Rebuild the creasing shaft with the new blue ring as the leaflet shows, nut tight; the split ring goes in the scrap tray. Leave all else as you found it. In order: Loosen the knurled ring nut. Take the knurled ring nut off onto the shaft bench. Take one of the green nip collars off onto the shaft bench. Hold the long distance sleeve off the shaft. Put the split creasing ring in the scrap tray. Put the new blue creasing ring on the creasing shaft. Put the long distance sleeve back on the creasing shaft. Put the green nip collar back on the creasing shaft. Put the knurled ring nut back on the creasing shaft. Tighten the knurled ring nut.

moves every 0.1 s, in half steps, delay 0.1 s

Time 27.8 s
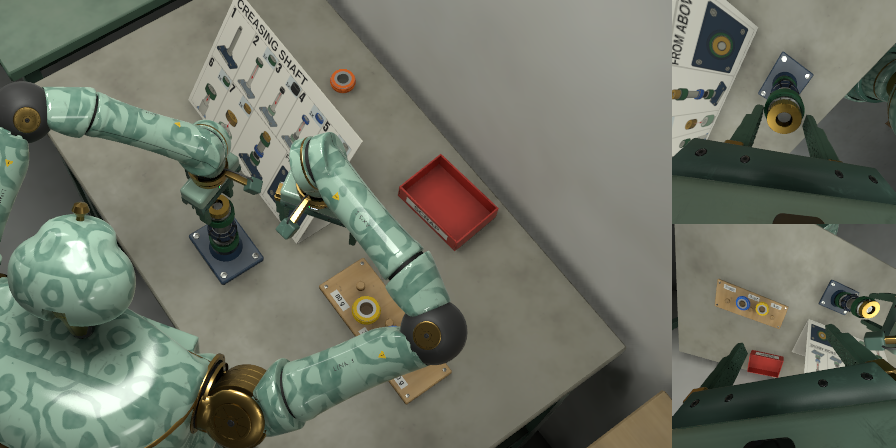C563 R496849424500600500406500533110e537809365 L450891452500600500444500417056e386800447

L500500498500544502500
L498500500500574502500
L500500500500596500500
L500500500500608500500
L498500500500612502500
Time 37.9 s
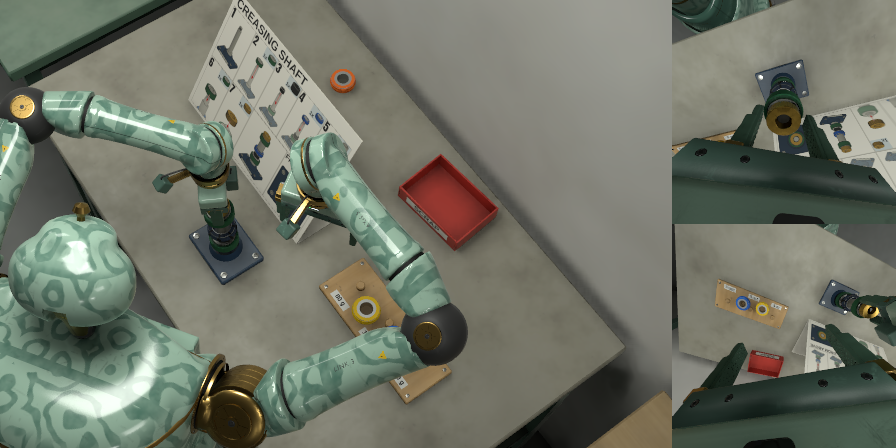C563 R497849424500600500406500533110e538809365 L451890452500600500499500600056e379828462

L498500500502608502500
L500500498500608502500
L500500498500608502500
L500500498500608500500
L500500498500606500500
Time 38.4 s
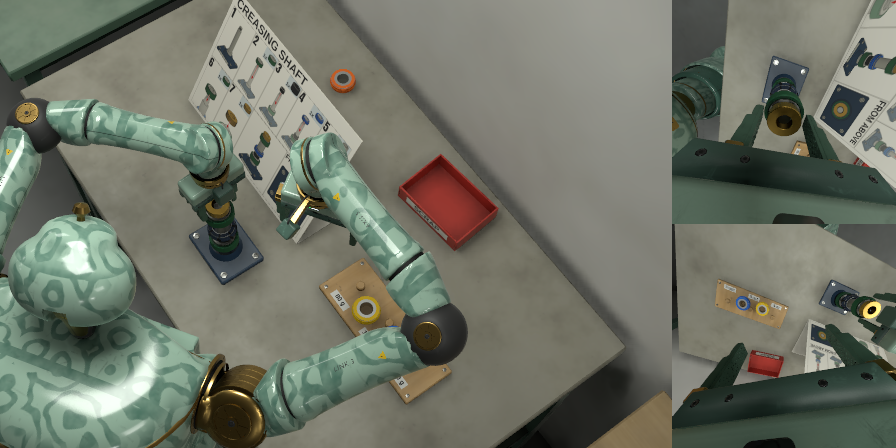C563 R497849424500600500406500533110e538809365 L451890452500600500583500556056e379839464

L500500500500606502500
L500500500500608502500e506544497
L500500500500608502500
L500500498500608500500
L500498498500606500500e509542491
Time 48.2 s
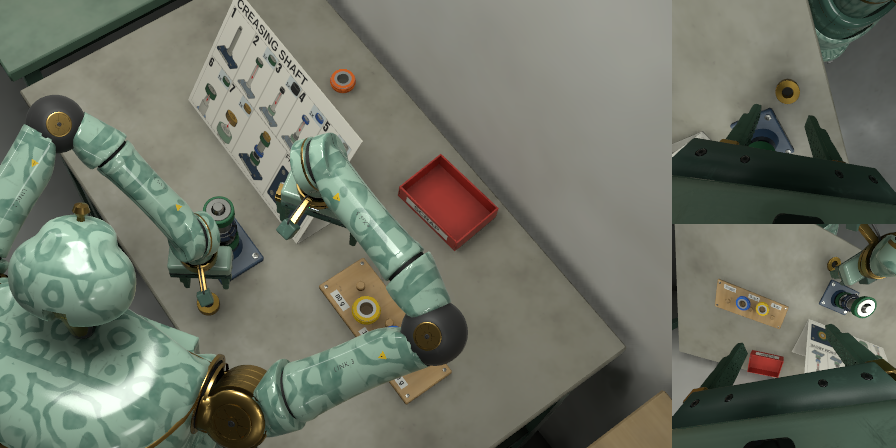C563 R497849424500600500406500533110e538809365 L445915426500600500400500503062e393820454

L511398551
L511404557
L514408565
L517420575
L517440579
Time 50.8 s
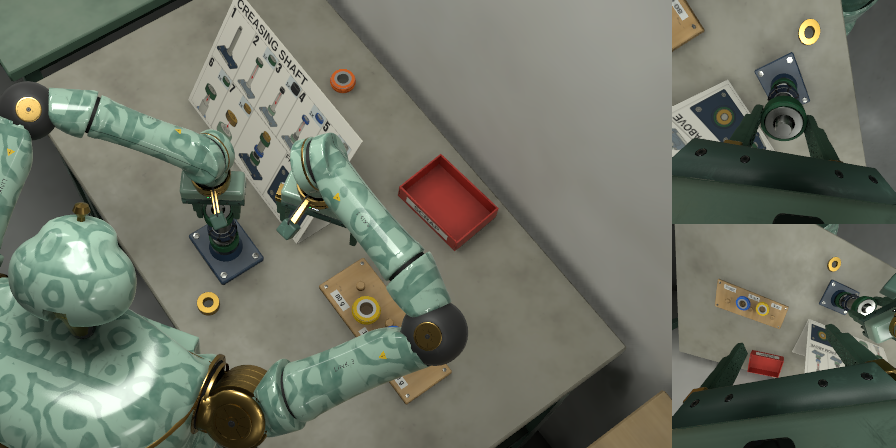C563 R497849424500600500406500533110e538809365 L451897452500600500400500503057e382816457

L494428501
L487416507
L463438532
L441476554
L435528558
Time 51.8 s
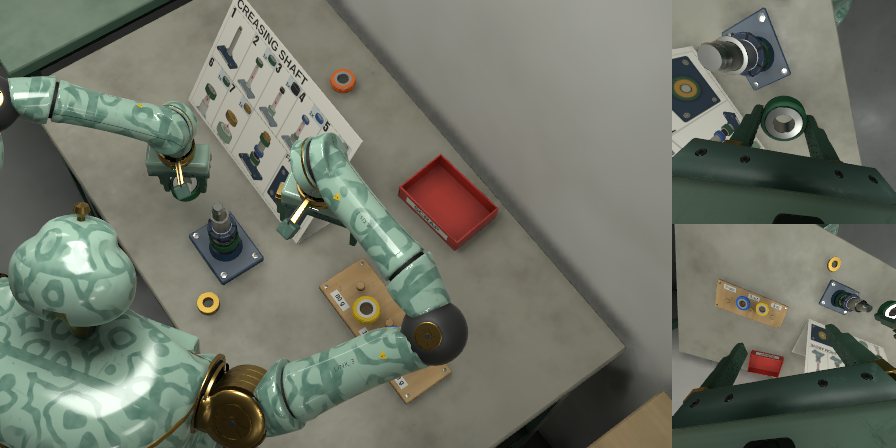C563 R497849424500600500406500533110e538809365 L433903468500600500400500503057e365819463

L476606520
L480604518
L487592511
L494578505
L500552500
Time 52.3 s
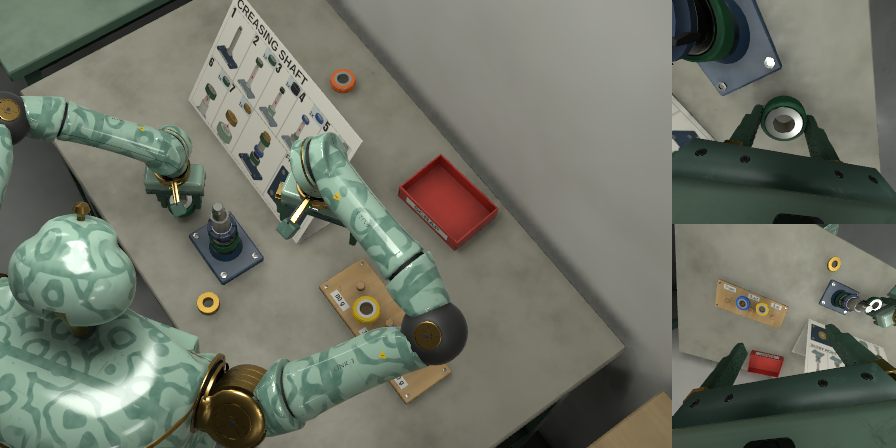C563 R497849424500600500406500533110e538809365 L428930472500600500400500503057e364837467

L500530500
L500512500
hold
hold
hold
L500500498500500500519
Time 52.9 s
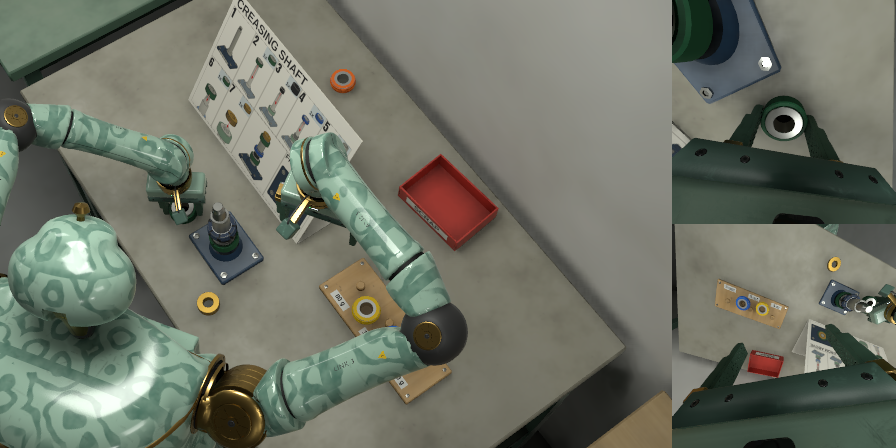C563 R497849424500600500406500533110e537809365 L428936472500600500400500503057e366843467

hold
hold
hold
L500488500
L500470500
L502442498
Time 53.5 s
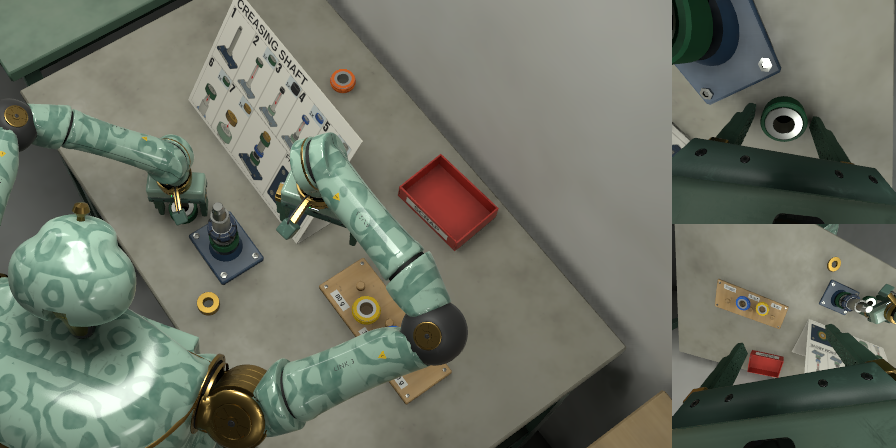C563 R497849424500600500406500533110e537809365 L428935472500600500400500503076e366843467

L505414493
L513394487
L522388478
L528390473498500500478
L530390473
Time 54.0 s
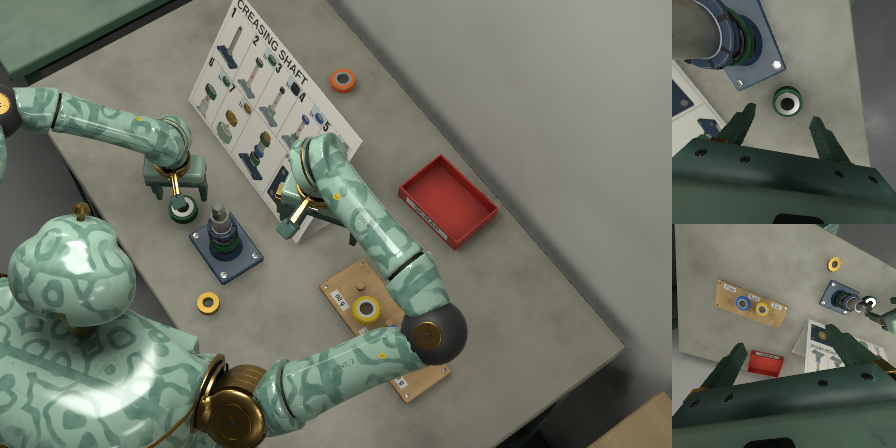C563 R497849424500600500406500533110e537809365 L431913470500600501400500503076e364828465

L531392469
L537394464
L548408455
L561432444
L559480444
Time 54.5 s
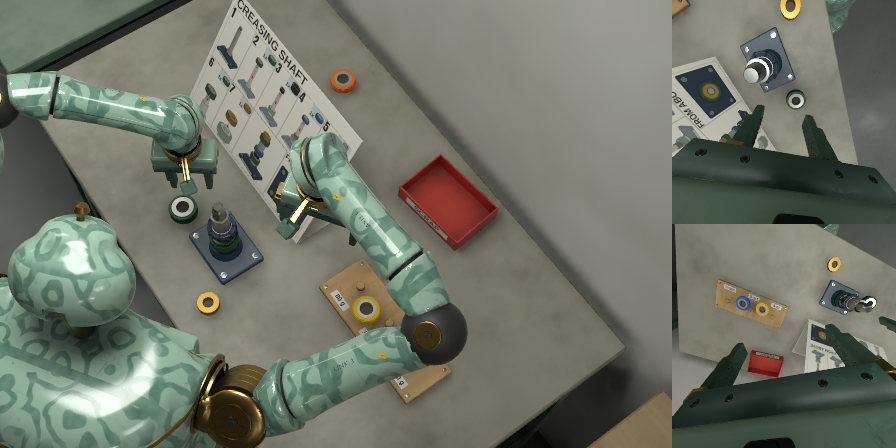C563 R496849424500600500406500533110e537809365 L440886461500600500400500503054e369812459

L548538457
L528582475500500500500
L511600491
L502590498
L498564498
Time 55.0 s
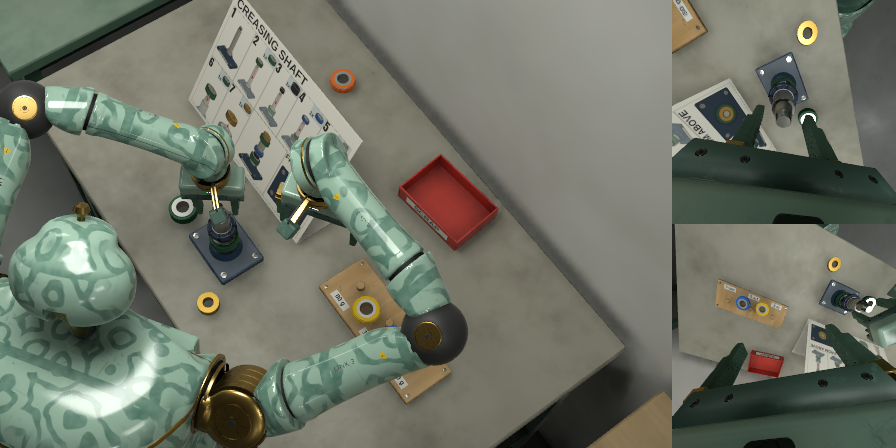C563 R497849424500600500406500533110e537809365 L451896452499600500400499503054e382816457

L498536498
L498516500
L500504500
hold
L500498500500500500460
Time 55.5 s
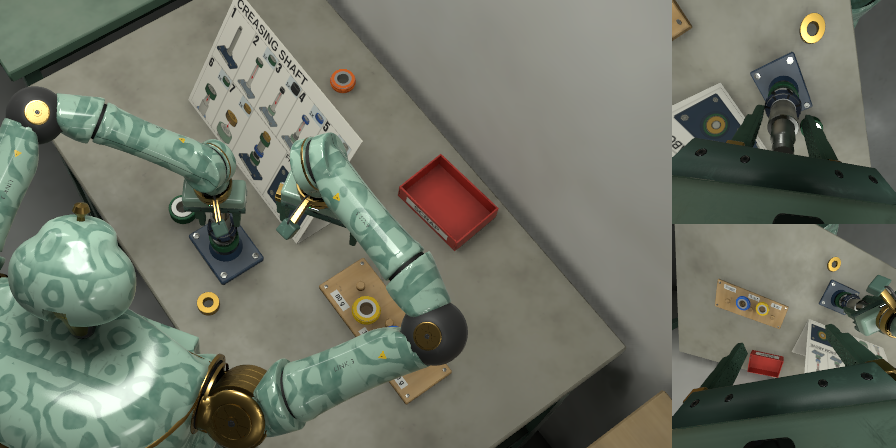C563 R497849424500600500406500533110e537809365 L451906452500600500400500503054e384822459

L500498500500500500460
L500498498500500500460
hold
hold
hold
R490510501496514502470 L498484498
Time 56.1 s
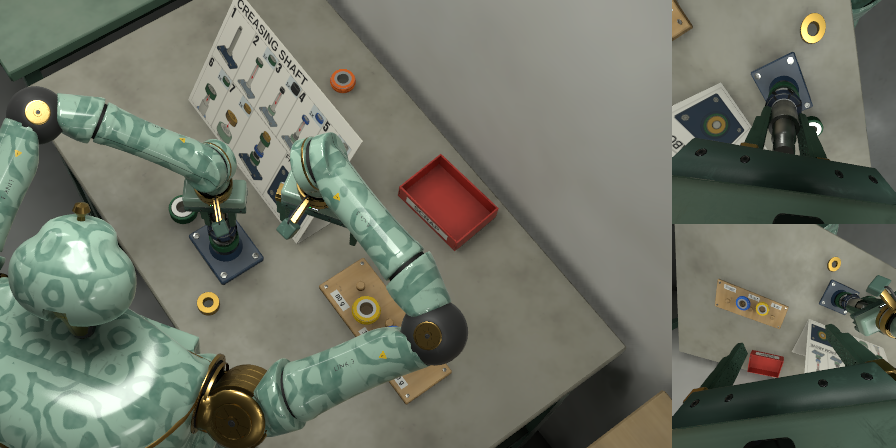C563 R497849424500600500406500533110e538809365 L451906452500600500400500503035e384822459

R480522506492530505500 L498464498
R469534509487546507500 L498436498
R461544512485558509500 L498418498
R455550514485564511500 L498406498
R453550516485566515500 L494408499
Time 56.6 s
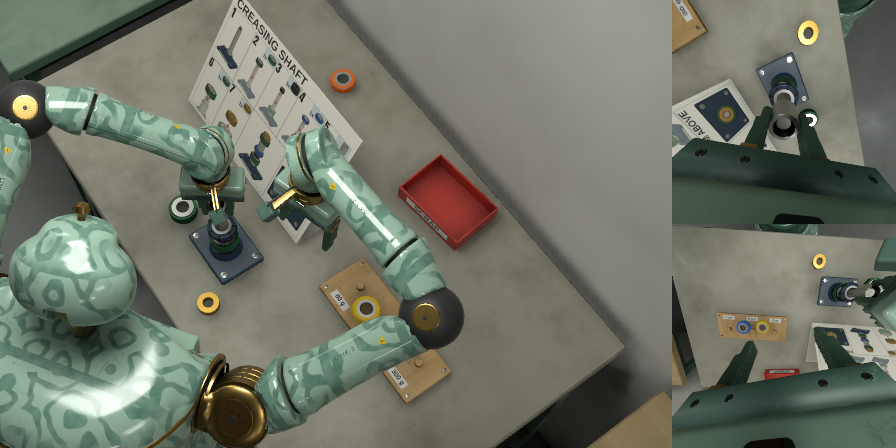C563 R490857426493599491424500565080e537812372 L451892452500600500400500503035e382815457

R453550516488566517500 L468426501
R454550518492568519500 L438448504
R454550520494568519500 L412472508
R454550520496566520500 L400490509
R454550522498566522500e514546495 L394500510
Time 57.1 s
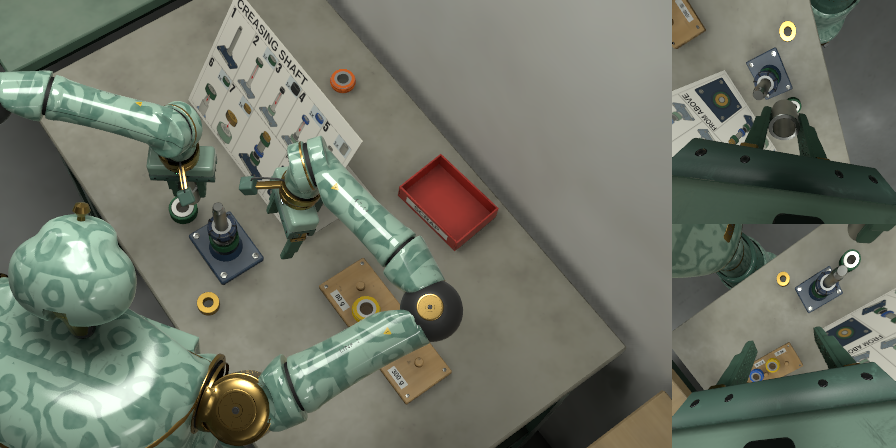C563 R478871431472596492475500597080e539824379 L437877453500600500400500503035e368805456

R456548524500566522500 L394500508
R456548526504568522500 L394500508
R456548526506568522500 L402500507
R458550528510568519500 L424502507
R459556532512566519500 L450500505
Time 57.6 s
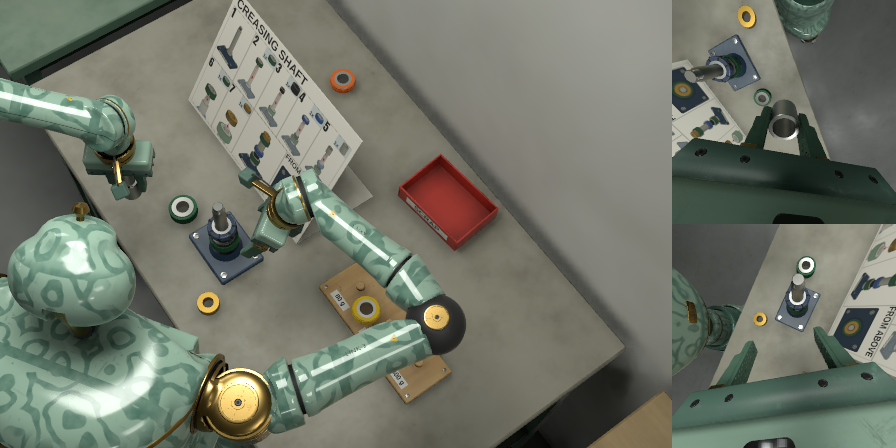C563 R466884438456588516536501593080e542836378 L411878456500600500400500503035e341805455

R457564536514558517500 L474500502
R455570538511548513500
R461560534509530509500 L498500498500500500500
R474542523504514504500
R487520511 L500498498
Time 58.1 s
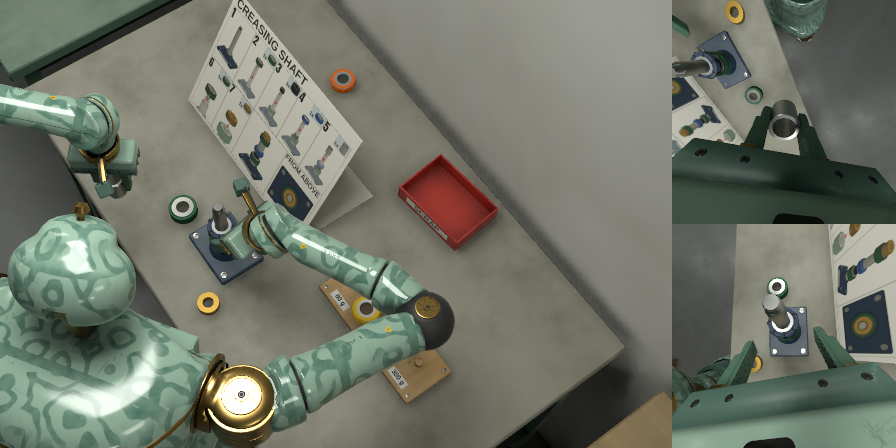C563 R455900447458581541570501571080e539849384 L406878457500600500400500503035e335806454

R496506502
R500500500502500500500
hold
R500498498
hold
hold
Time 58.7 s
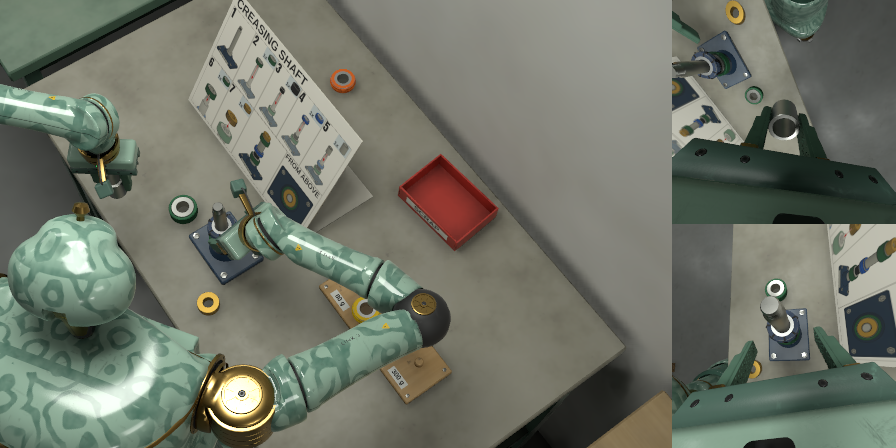C563 R454902448459581542571500570080e538851386 L406878457500600500400500503035e335807454

hold
R493508507
R485518513
R476532520
R472538525
R476534520e479518528
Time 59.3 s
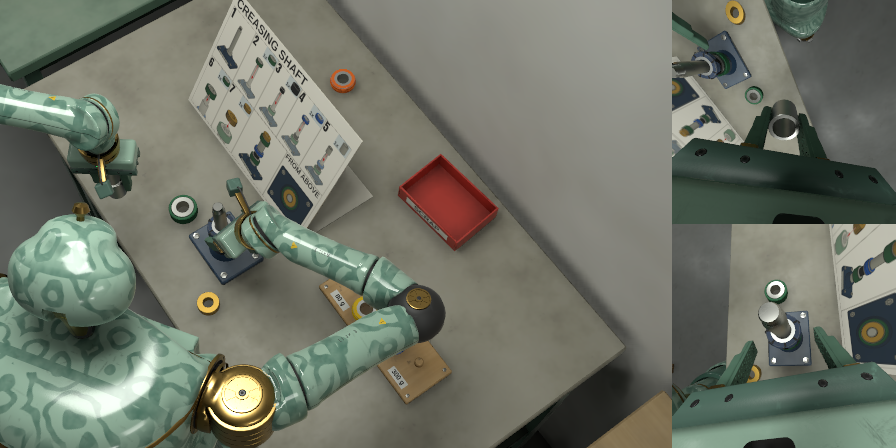C563 R452905451459581542571500570080e536853389 L406878457500600500400500503035e335806454

R483526514e486510519
R491514507
hold
hold
R500498498500500500460
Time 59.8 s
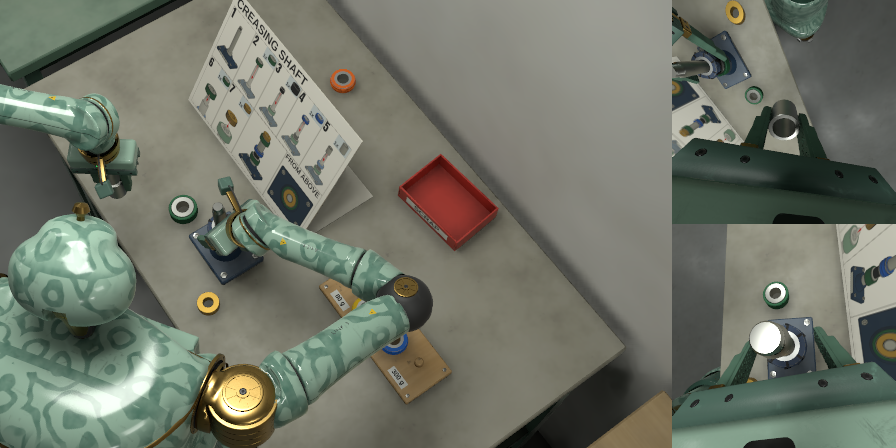C563 R448911455459581542571500570080e532856394 L406878457500600500400500503035e335807454

R500500498500500500460
R500500498500500500460
R500500498500500500460
R500500498500500500490
R500500498500500500490
R500500498500500500490
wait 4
R500482498
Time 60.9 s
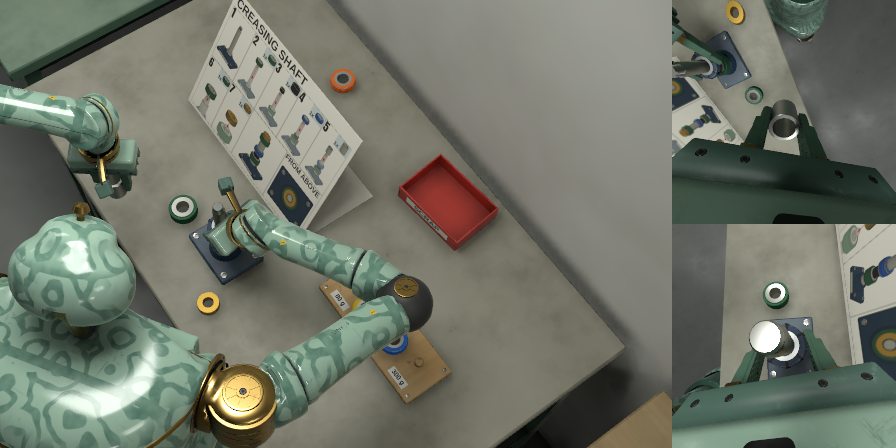C563 R448911455459581542571500570054e532856394 L406878457500600500400500503035e335807454

R500460498
R500430498
R500410498
R500400498
R504402500
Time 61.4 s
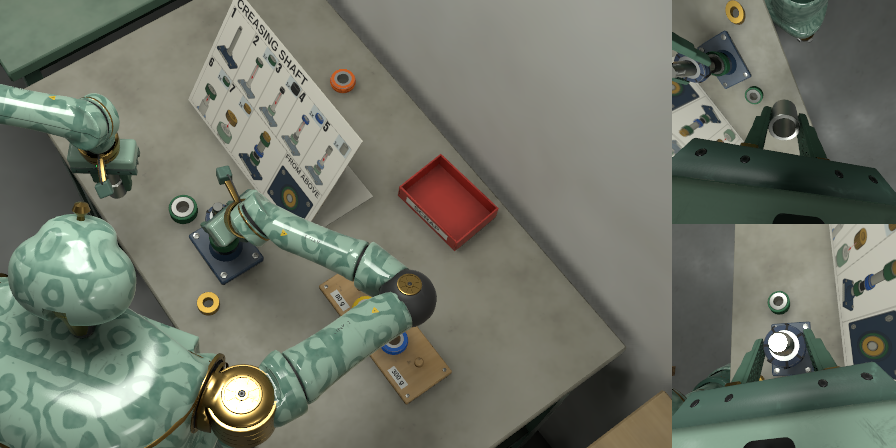C563 R448899454459581542571500570054e533849394 L406878457500600500400500503035e335807454

R526416498502508500500
R554434497502518502500
R584460496500528502500e535476441
R606486496500534500500
R614498493500536500500
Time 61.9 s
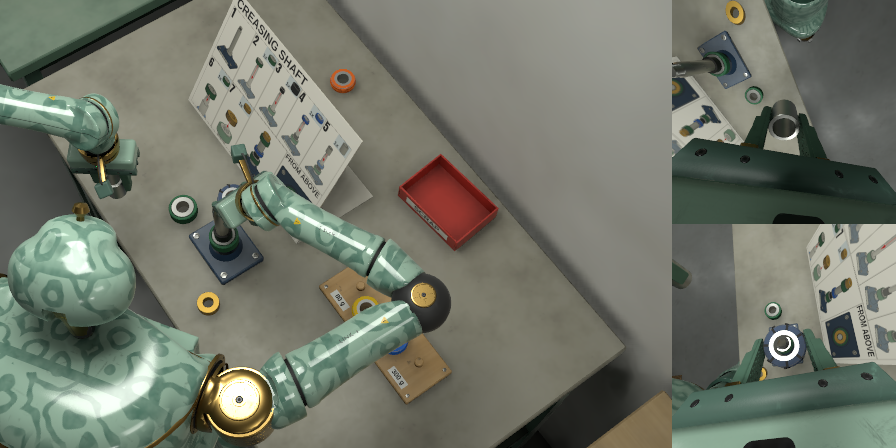C563 R459880454464581547579500561054e538839386 L406878457500600500400500503035e335807454

R616500493500536498500
R616500493500538498500
R616500493500538498500
R616504495500538500500
R614508499500538500500
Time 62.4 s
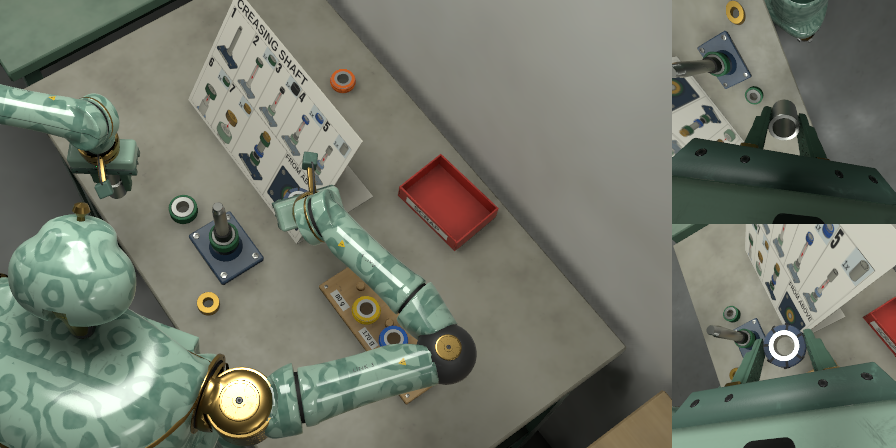C563 R489880453481581556595500532054e546840366 L406878457500600500400500503035e334807454

R611516506500538498500e506502461
R608526512500540498500e504504476
R604534520500540498500e501508492
R599542527500538498500
R594552533500538498500
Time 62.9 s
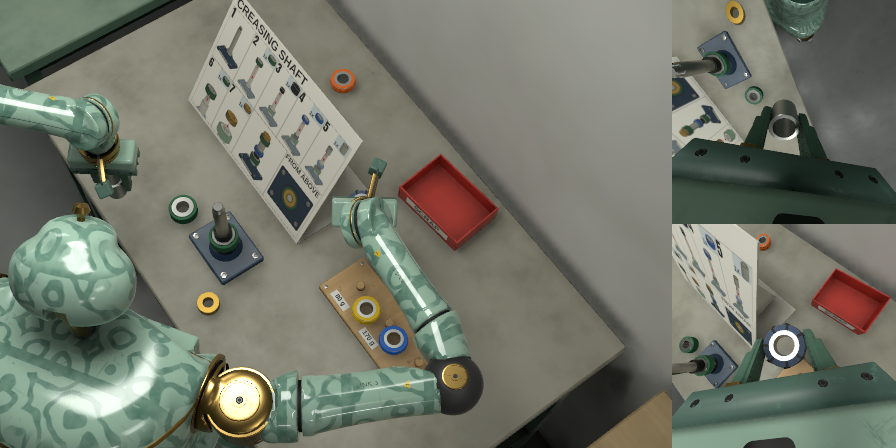C563 R518885455501581559600500497054e548842357 L406878457500600500400500503035e334807454

R588558540500538500500
R584562542502538500500
R583564544502538498500
R582564543500538498500
R580564543500538498500
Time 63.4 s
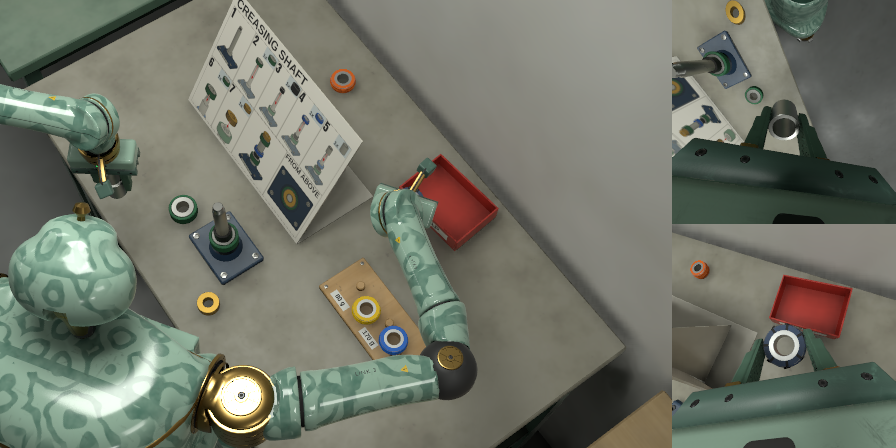C563 R542901466521581555593501464054e546848365 L406878457500600500400500503035e334807454

R580564543502536498500
R576560539502534498500
R557546531502528498500
R536528521500518498500
R515512511500508498500
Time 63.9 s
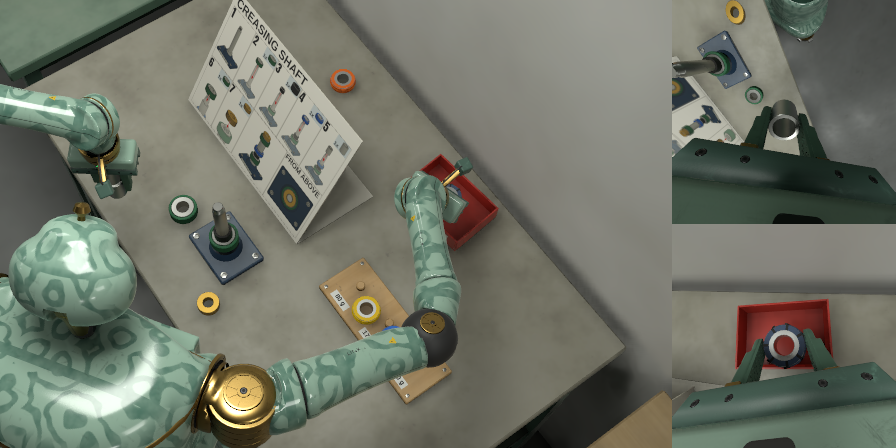C563 R562916476537581545577501437054e540855380 L406878457500600500400500503035e334807454

hold
hold
hold
R500498500
hold
hold
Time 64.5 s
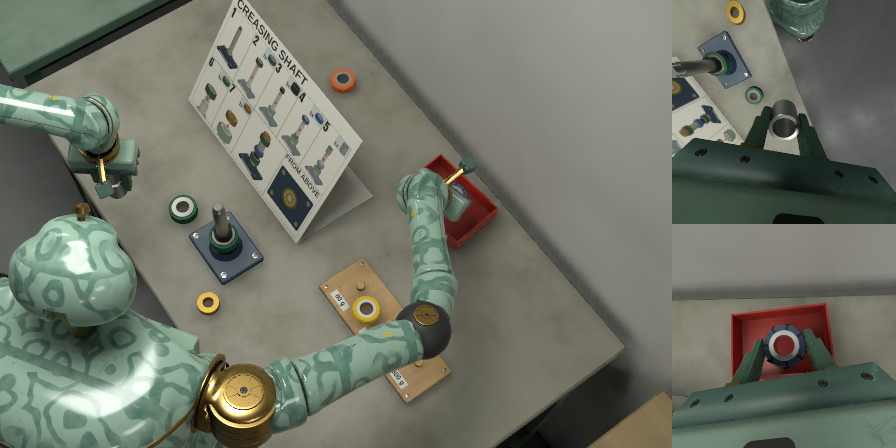C563 R564918478539581544575500434054e539857383 L406878457500600500400500503035e334807454

hold
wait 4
R497504508
R494514519
R494536521
R496554516
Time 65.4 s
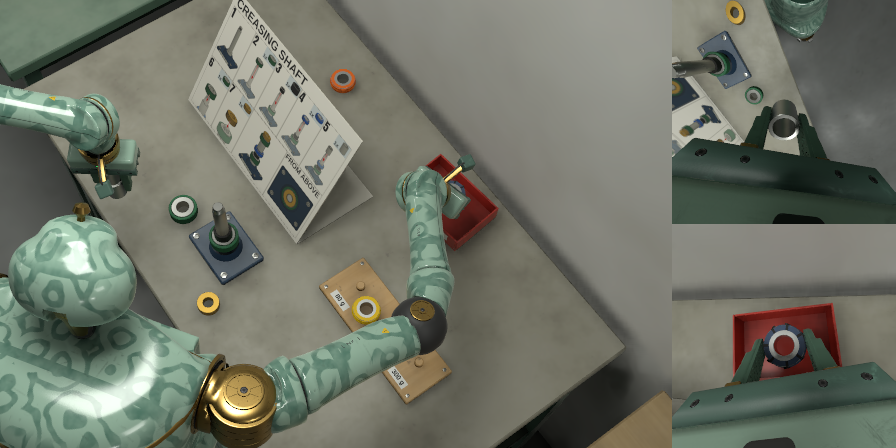C563 R563921480539581544575500434054e537858385 L406878457500600500400500503035e334807454

R497556508
R498544502
R500528500
R500518498
R500508498
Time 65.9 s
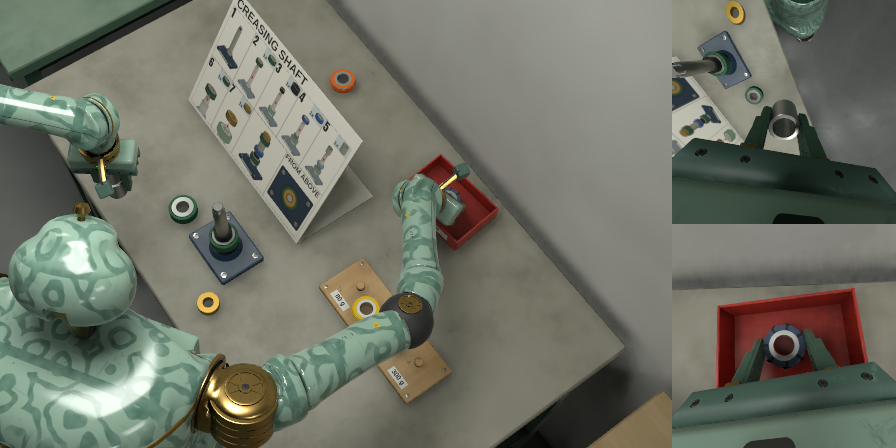C563 R563932482539581544575500434054e533864389 L406878457500600500400500503035e335807454

hold
hold
R498500500500500500519
hold
hold
R500498498
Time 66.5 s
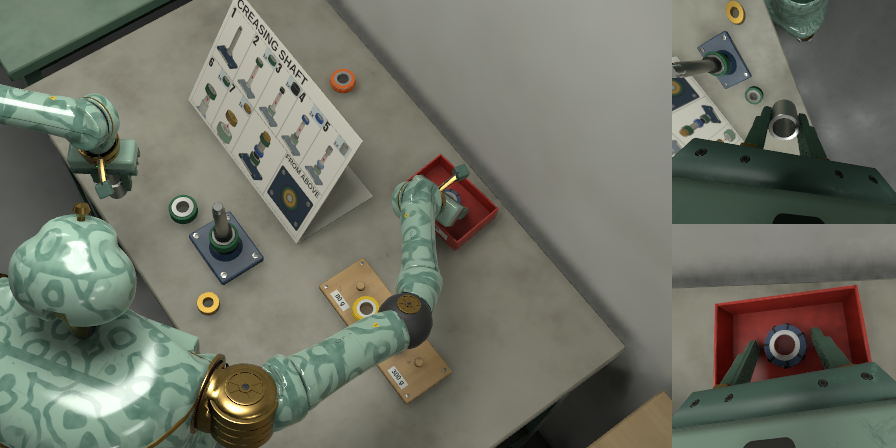C563 R563933482539581544575500434073e533865390 L406878457500600500400500503035e334807454

R500488498
R502472498
R500448496e515466489
R497422492500498500500e522452482
R489424471500488500500
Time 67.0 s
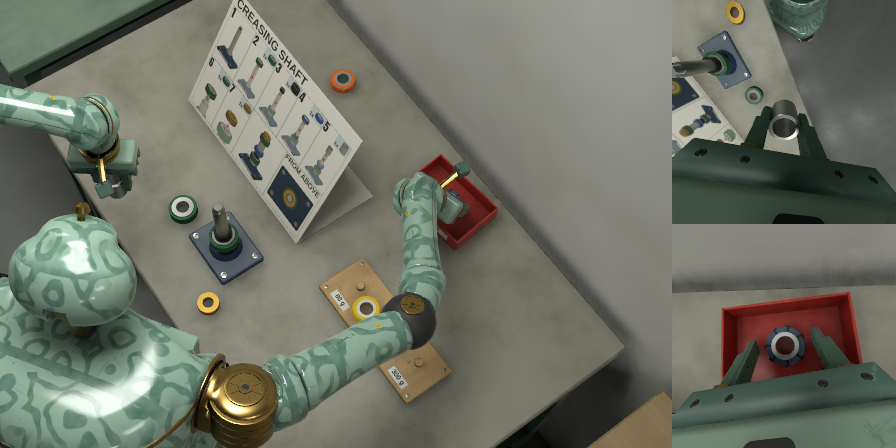C563 R563928482539581544575500434073e534862388 L406878457500600500400500503035e334807454

R478454438500474500500
R472484414500466500500
R469498406500464502500
R467504405498462502500
R465504405498462502500
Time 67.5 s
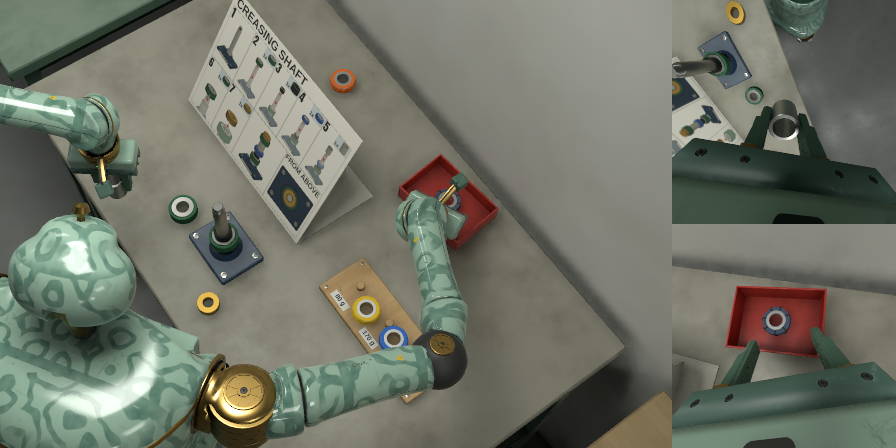C563 R558917466529580552588500452073e545854367 L406878457500600500400500503035e335807454

R465506405498462502500
R467506405500462502500
R467506403500460502500
R465504403498460502500
R465504403498462500500
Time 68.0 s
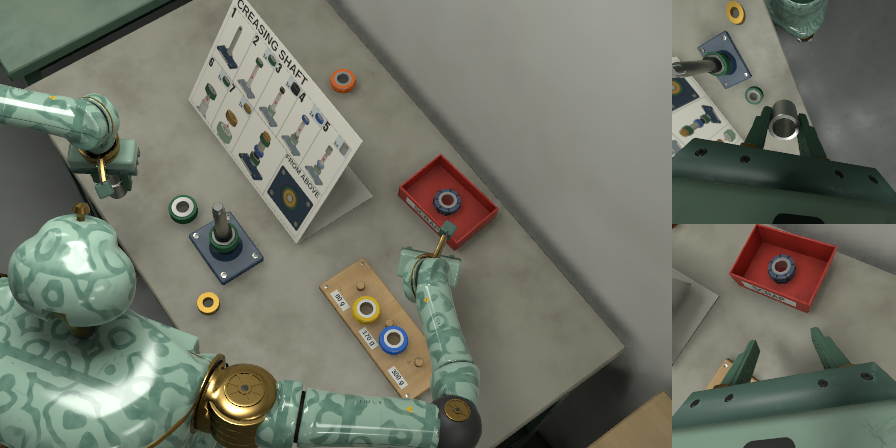C563 R549918441510581558599500484073e548850340 L406878457500600500400500503035e335807454

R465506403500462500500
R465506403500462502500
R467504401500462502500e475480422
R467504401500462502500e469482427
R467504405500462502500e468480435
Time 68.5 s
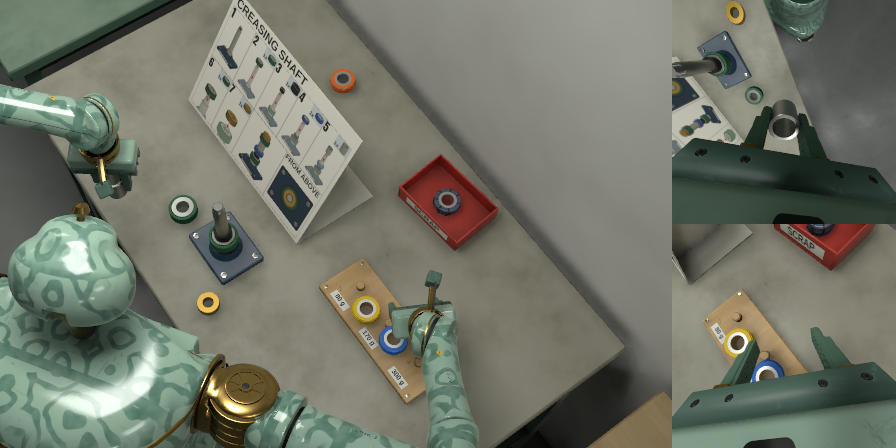C563 R541920416490581558598499518073e542844318 L406878457500600500400500503035e335807454

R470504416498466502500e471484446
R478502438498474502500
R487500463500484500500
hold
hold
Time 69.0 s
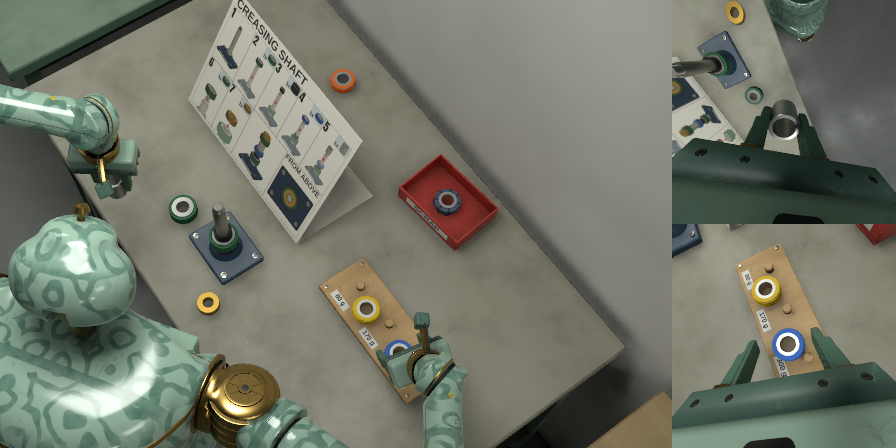C563 R535920398476581554591499542073e536841305 L406878457500600500400500503035e334807454

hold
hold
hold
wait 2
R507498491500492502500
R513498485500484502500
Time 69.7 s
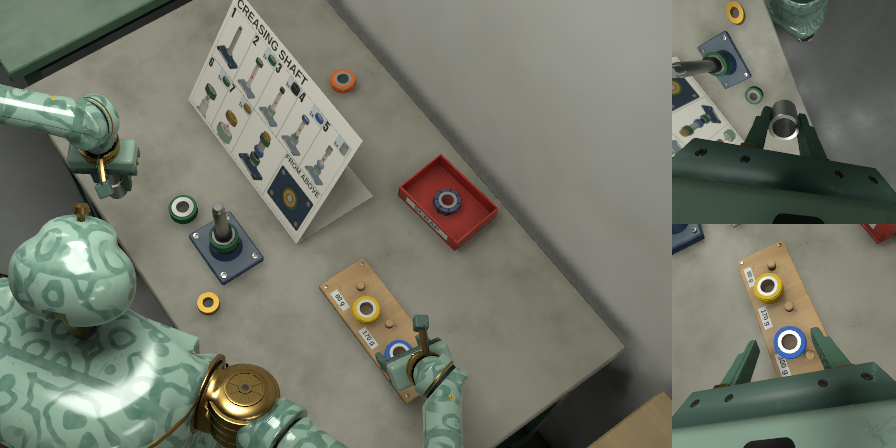C563 R534920397475581553591500542073e536841305 L406878457500600500400500503035e335807454

R516498482500480500500
R515498485500482500500
R509498491500488500500
hold
hold
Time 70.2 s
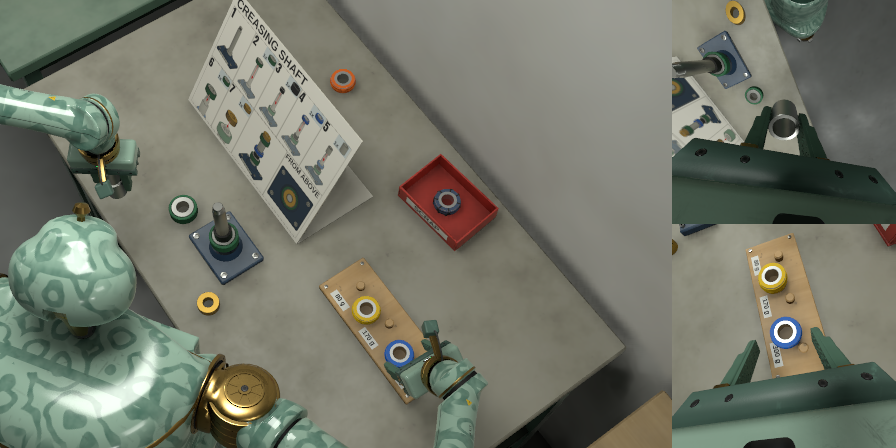C563 R538920394467581549584500555073e536841305 L406878457500600500400500503035e334807454

hold
hold
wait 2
R495510507
R490524517
R484536524
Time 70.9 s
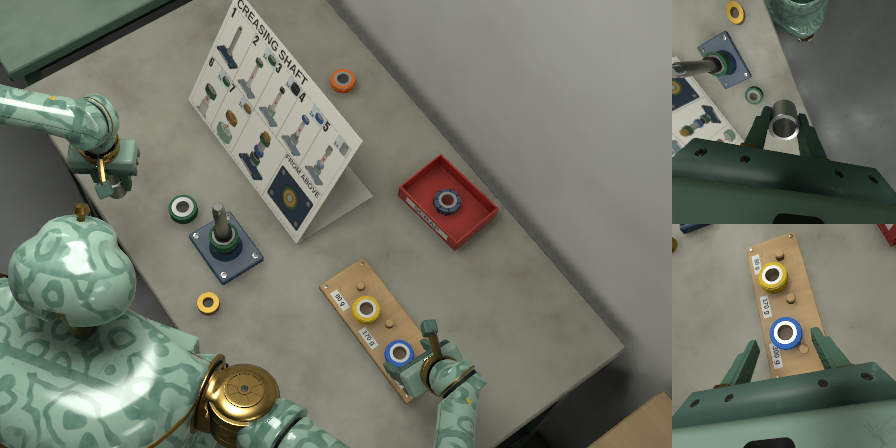C563 R537922395467581549583500555073e536841306 L406878456500600500400500503035e335807454

R482542526
R488538517
R495530507
R500516500
hold
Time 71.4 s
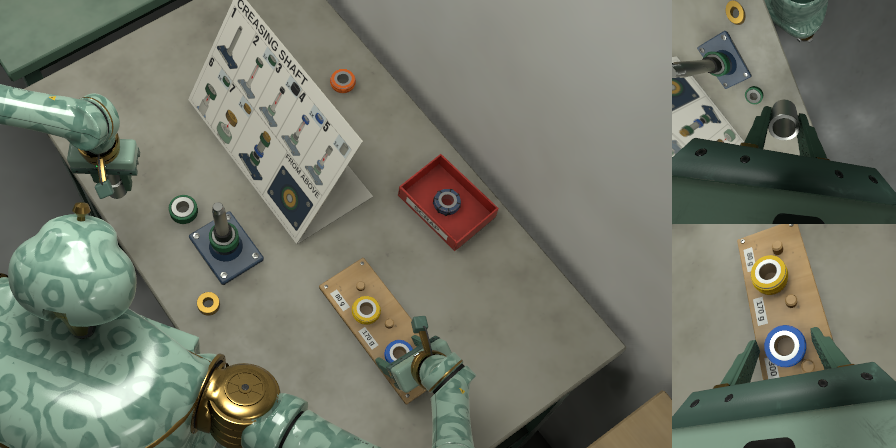C563 R534931399467581549583501555073e540844314 L406878457500600500400500503035e335807454

hold
R500498498500500498460
R500498498500500498460
R500498498500500500460
R500498500500500500490
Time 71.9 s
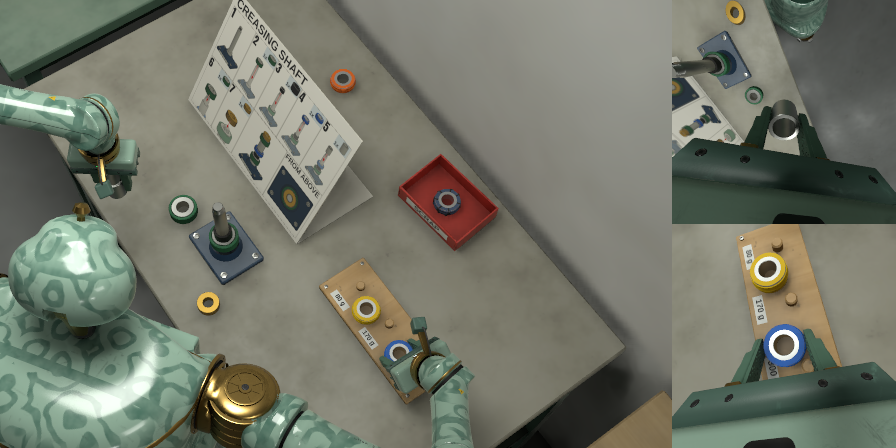C563 R534931399468581549583500555054e541844314 L406878457500600500400500503035e334807454

R500500500500500500490
R500500500500500500490
hold
hold
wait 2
R500482500
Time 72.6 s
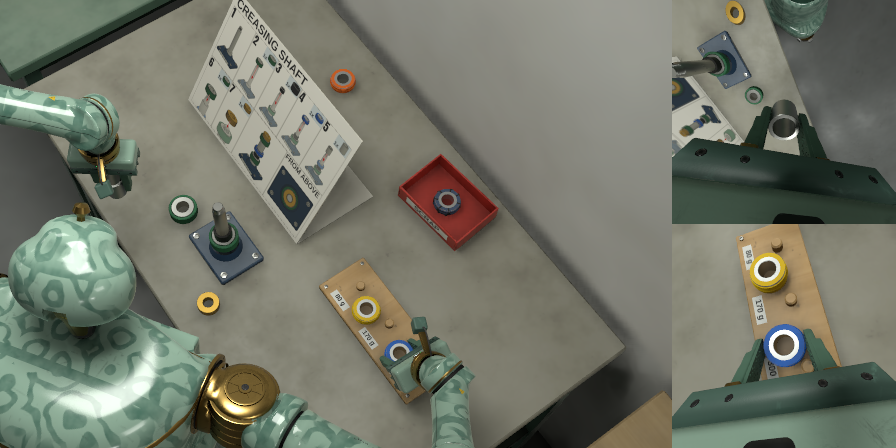C563 R535931399468581549583500555054e541844314 L406878457500600500400500503035e334807454

R496464500
R485442509
R468428521500498500500
R445434535500496502500
R428448545502494502500e507510513
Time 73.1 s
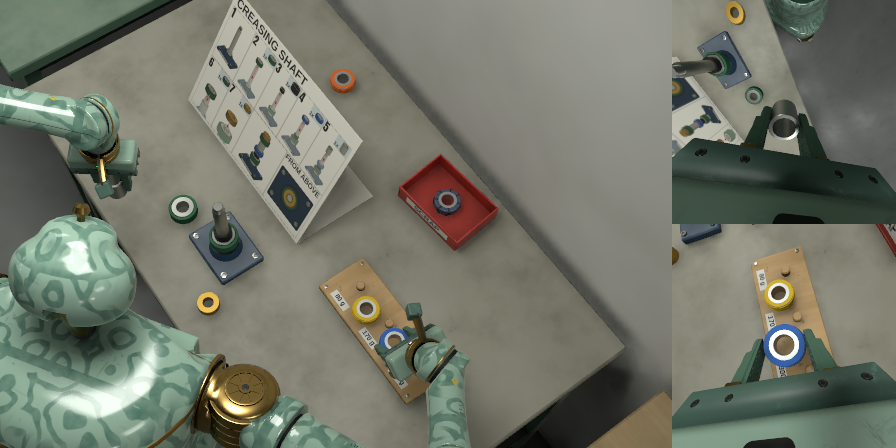C563 R530918402468581549583500556054e539842311 L406878456500600500400500503035e335807454

R418454552502494500500e515514527
R419454554500494500500
R417454554
R418456552500496502500
R418454552502494500500
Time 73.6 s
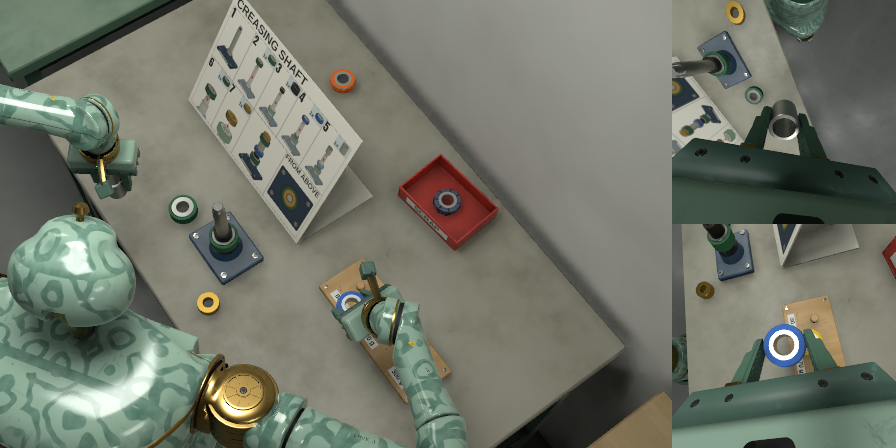C563 R509907416465581547580500559054e543844319 L406878457500600500400500503035e335806454

R418454552502494500500
R417454554502494500500
R419454554500494502500
R418454552500494502500
R418454552502494500500
